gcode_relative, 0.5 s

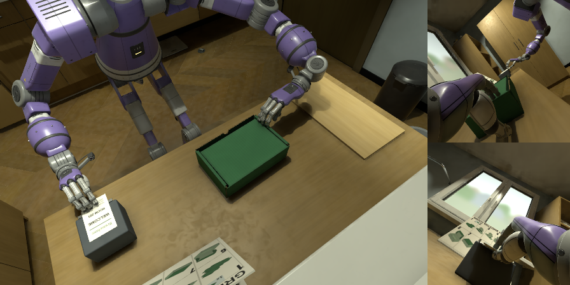R 453 -371 78, 91 12 -41, 41 5 91, 2, tips 15 39 125, 21 56 126, 4 56 125, -12 56 122. L 515 237 63, 5 -53 -84, -6 84 -54, 68, tips 15 -6 124, 21 -89 125, 4 -88 125, -12 -88 122. Base. Camera 927 -207 722, -54 28 -79, 57 82 -9

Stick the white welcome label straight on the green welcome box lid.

T1 G91 G1 X-10.6 Y0.6 Z3.8 A0.0 B0.0 C0.0 S0.0
T1 M100 (thumb) 1.7 16.8 -7.2
T1 M100 (index) -0.7 -8.5 -4.0
T1 M100 (middle) 0.8 -3.5 -2.0
T1 M100 (ring) 0.7 -5.5 -1.2
T2 G91 G1 X2.7 Y-6.5 Z28.0 A2.3 B0.2 C0.5 S54.4
T2 M100 (index) -0.1 1.3 -1.0
